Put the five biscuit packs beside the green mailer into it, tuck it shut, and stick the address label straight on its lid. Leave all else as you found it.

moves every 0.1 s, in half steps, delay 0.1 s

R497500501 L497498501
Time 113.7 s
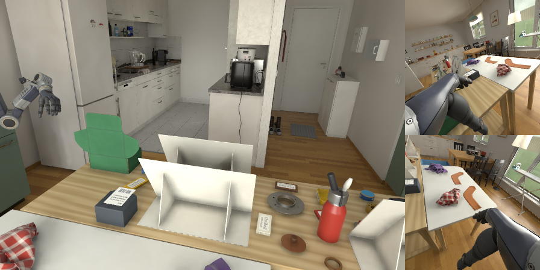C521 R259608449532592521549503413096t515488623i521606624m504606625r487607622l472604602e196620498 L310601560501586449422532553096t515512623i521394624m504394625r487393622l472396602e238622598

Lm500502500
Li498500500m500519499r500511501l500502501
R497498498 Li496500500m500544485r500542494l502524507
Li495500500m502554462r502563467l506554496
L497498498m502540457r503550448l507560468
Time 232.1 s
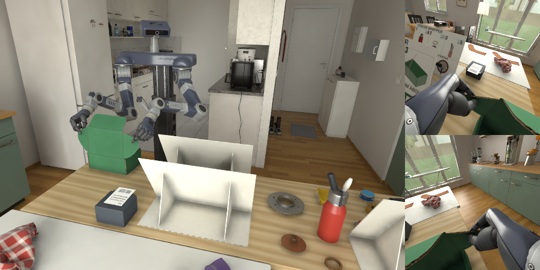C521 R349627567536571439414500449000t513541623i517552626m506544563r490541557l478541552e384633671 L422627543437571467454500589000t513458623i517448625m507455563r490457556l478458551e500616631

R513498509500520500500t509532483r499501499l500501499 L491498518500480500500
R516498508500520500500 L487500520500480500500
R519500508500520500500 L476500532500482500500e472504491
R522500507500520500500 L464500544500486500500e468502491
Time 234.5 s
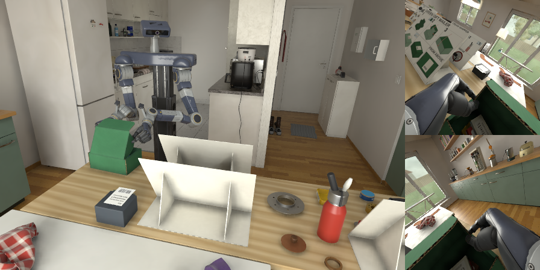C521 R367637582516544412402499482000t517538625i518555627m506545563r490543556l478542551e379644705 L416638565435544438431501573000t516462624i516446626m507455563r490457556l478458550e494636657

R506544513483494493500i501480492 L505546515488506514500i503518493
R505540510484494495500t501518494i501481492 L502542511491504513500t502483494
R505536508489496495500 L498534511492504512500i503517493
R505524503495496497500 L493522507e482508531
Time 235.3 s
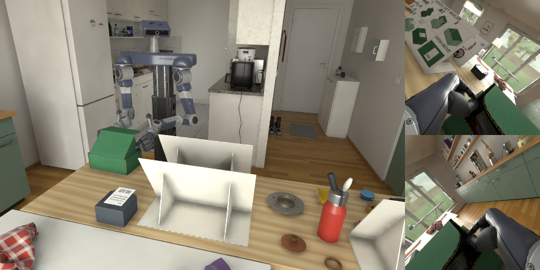C521 R367647585518526405402500481000t514537625i518554626m506545563r490543556l478542551e370644714 L418647568430526434432501573000t514462624i516446626m507455563r490457556l478458550e488643678

Rt498504498i496492497 Lt501496499i501504499
Rt496498500i496499500 Lt500501500i500499500
Rt498497500i499501500 Lt500502500i500498500
Rt499497500i499502500 Lt500502500i499497500
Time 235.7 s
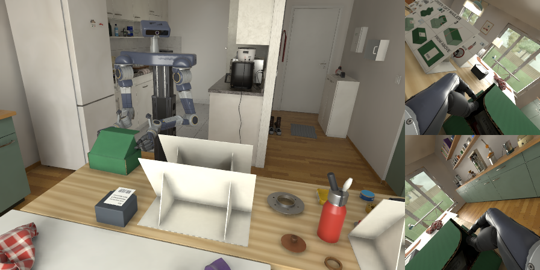C521 R368647585519526405402500480000t514536625i517555627m506545563r490543556l478542551e370644714 L418647568429527434432501573000t514464625i517445626m507455563r490457556l478458550e488643678

Rt499496499i499503499 Lt500503500i499496500
Rt501490499i499512498m500500502r500498504l500498504 Lt501511499i499487499m500502503r500500503l500502504
Rt502483500i499522497m500499507r500499503l500499503 Lt501518500i499478498m500501504r500501504l500501503
Rt502477500i499528497m500499505r500498506l501498506 Lt501522500i500471497m500501508r500502507l501502505
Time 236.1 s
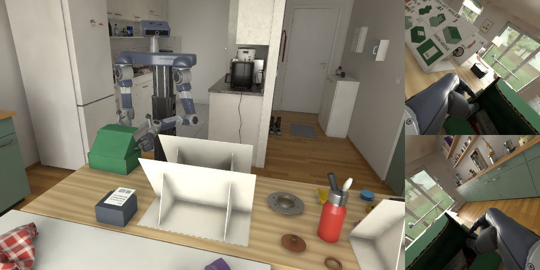C521 R368648585520527406402500479007t513531624i516561626m506545564r490542556l478541552e370644714 L417648568429527436433500574007t514469625i515438626m507456564r490457557l478459551e488643677

Rt501475500i499525500m500500506r500499504l501500503 Lt501515500i500484500m500501507
Rt500482500i499516501m500500505l500500503 Li500495501m500500506r500500503l500500502
Ri500507501r500500502l500500502 Li500502501r500500502l500500502
Rm500500503r500500502 Lr500500502l500501502
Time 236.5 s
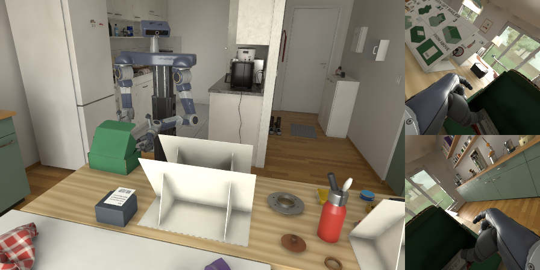C521 R368648585520527406402500479051t515503625i515593625m506544572r490540562l478540557e370644714 L417648568428527436433500574039t515489625i515414625m507457572r490459563l479461556e489643677

Rr500500502 Li500501500m500500501l501501503
Rr500500502l501500501 Lr500501501
Rr500500502 Lr500501501
hold
Rl500499501
R501500506 L501498506
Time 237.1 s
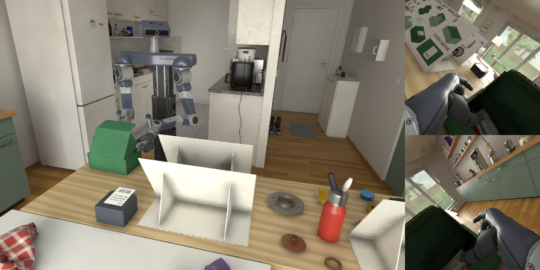C521 R368648585520527406402500479055t515499625i515595625m506544574r490540566l479540559e370644714 L417648568428527436433500574039t515490624i515416625m507457574r490460566l479461560e489643677

R506498520 L507496519
R510494535 L511492534
R511490545 L519488544
R507488552 L527490546
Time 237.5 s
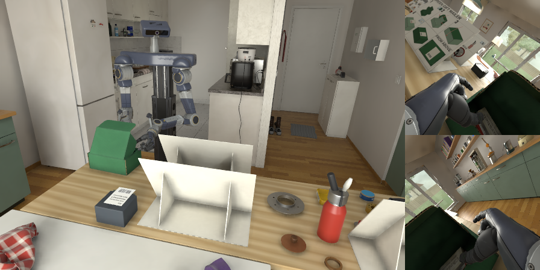C521 R369647589520527406402500479055t515499625i515595625m506544574r490540566l479539560e367644717 L418647572428527436433500574039t515490624i515416625m507457574r490460566l479461560e491642680

R488486552 L544490536
R471484548 L553486521
R469486537 L546486511
R477490523 L532490506
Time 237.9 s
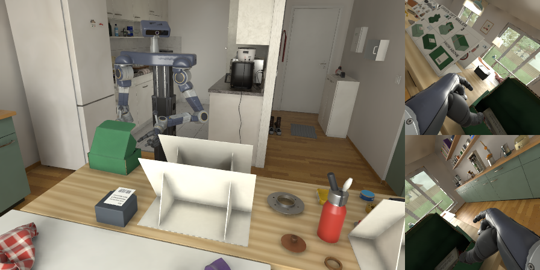C521 R366645600520527406402500479055t515499625i515595625m506544574r490540566l479539560e357641725 L427645580429527436433500574039t515490624i515416625m507457574r490460566l479461560e507636679

R488494511e483494508 L517494504
R497498505
hold
hold
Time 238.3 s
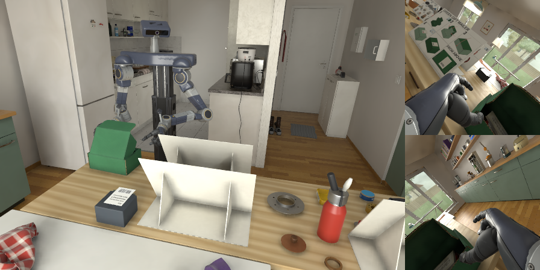C521 R363643603520527406402500479055t515499625i515595625m506544574r490540566l479539560e353640728 L432643580428527436433500574039t515490624i515416625m507457574r490460566l479461560e512634679

hold
Lt500502500i500497501m499500504r500500501
Lt500509501i502490501m499497521r500501514l500501504
Lt500517500i504484500m498476542r498489539l500499526
Lt500518498i505486499m498445544r497456552l497476546
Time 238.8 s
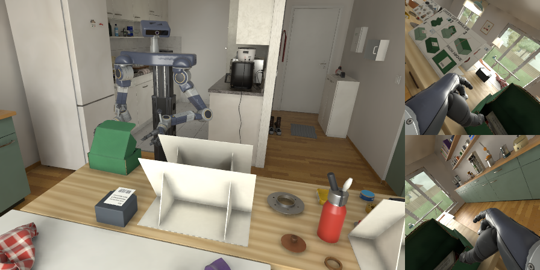C521 R363643603520527406402500479055t515499625i515595625m506544574r490540566l479539560e353640728 L431643580428527436433500574049t515496625i516408626m506456589r490462576l479463563e512634679

Lt500512498i504489498m499448527r496440539l492441538
Lm500463507r500451515l493442516
Lm500484499r501473500l497465498
Lt500501500r501488498l500487495
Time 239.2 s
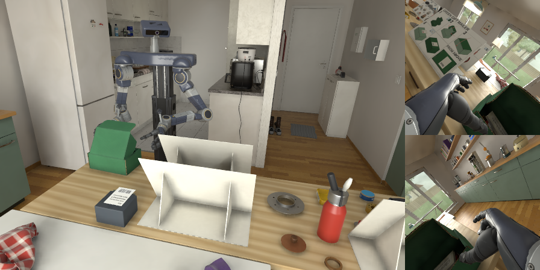C521 R363643603520527406402500479055t515499625i515595625m506544574r490540566l479539560e353640728 L431643580428527436433500574096t515512623i521394624m504399626r487402624l472406607e512634679

R499496502 L499494502t500497501i500504501m500505500r500501498l500510503
R499482502 L499472502t500488501i500512501m500513500r500510499l500510504
R498462499501502498500 L502446501t500485501i500513501m500513500r500511500l500507502
R498442499504502498500 L502420501t500488500i500511500m500512500r500512500l500501500
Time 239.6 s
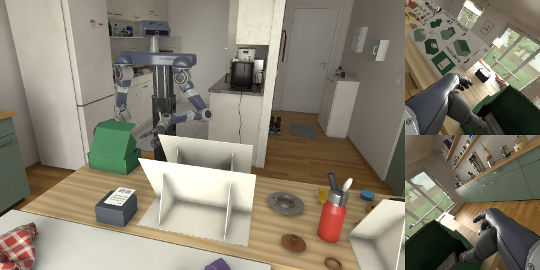C521 R363641603520527406402500479055t515499625i515595625m506544574r490540566l479539560e353640728 L431639580428527436433500574085t515504625i521404626m504405625r488403621l473413610e512634678

R498428499504502498500 L501402503t500489500i500510500m500505501r500511500
R497422498502502497500 L501396503t500495500i500504500m500505500r500505500
R497418498502502497500 L500396500t500495500i500504500m500504500r500503500e484502459
R497418498502502497500 L499396502i500501500m500502500e482498443
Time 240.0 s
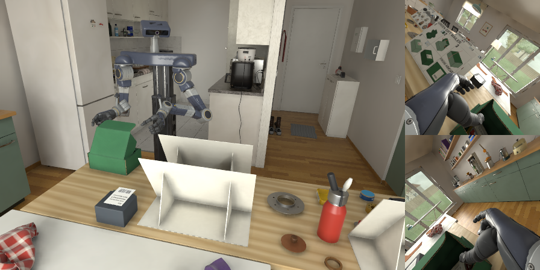C521 R363625602519529406402503481055t515499625i515595625m506544574r490540566l479539560e359642724 L432618580428528436433500574064t515492625i521414626m504413625r488414622l474417611e511634674

R499420497502502497500 L499396502t500492500i500504500m500502500r500502500e482490429
R498418496504502498500 L499396502t500498500i500501500m500501500e486476412
R498418496504502498500 L499398502500500500500t500501500i500501500l499498499e493456397
R498420496504500498500 L491408499503506492500l499497499e498436389
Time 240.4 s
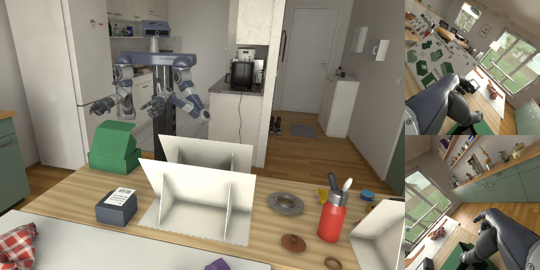C521 R362607601518532407402506483055t515499625i515595625m506544574r490540566l479539560e373644711 L431596580428528436434500575056t515487625i521416626m504416625r488416622l474417611e508631658

R498422489504498498500 L483424496505514484500e500424397
R500432471507494504500 L476454496509518479500e503432423
R502444453511488509500 L472482496510520478500t500501500e503442447
R499462442511484512500 L470492495509522475500
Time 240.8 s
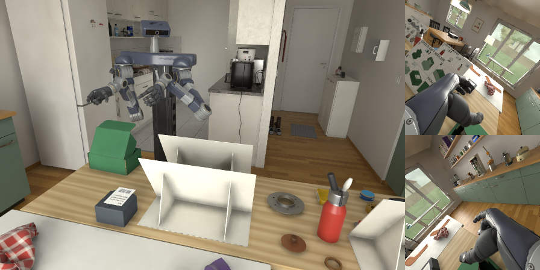C521 R362591596521536409402506480055t515499625i515595625m506544574r490540566l479539560e391639690 L427583579426541446442503582058t515490624i521416626m504416625r488416622l474418611e508616636

R500478438510482514500 L470494495509522475500
R503486437510480514500 L469496496511522476500
R503488437510480514500 L471496497512522474500
R501488436512482515500 L469494496510522473500
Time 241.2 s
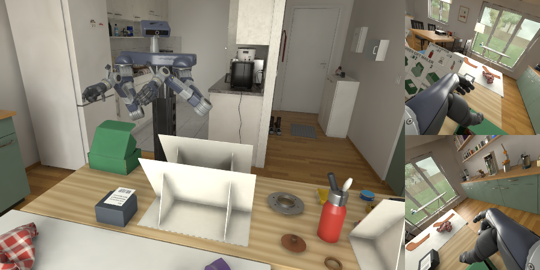C521 R363587581529547417406499466055t515499625i515595625m506544574r490540566l479539560e396630673 L421583578428559463458505591059t515490624i521416626m504416625r488416622l474418611e507605627

R501490436512482515500 L469494496509522475500
R503494437510480514500 L470496495511520476500
R502500439511480512500 L469496496511520476500
R499520442511480509500 L467494495509522475500e477448473
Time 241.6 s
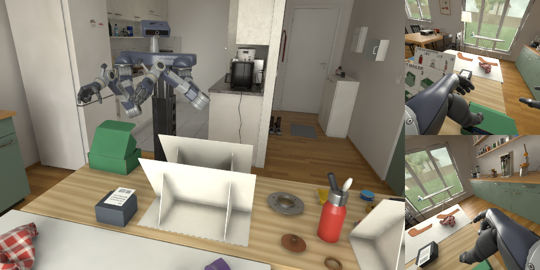C521 R364586567535558426413492452055t515499625i515595625m506544574r490540566l479539560e394622661 L415583577436574480474504597059t515490624i521416626m504416625r488416622l474418611e504594620

R499542447509478508500 L467496495509522475500
R497558457508480505500 L469500496511522476500
R494568465508482503500 L466504497511522476500
R495574468508484503500e486508503 L466514497509520475500
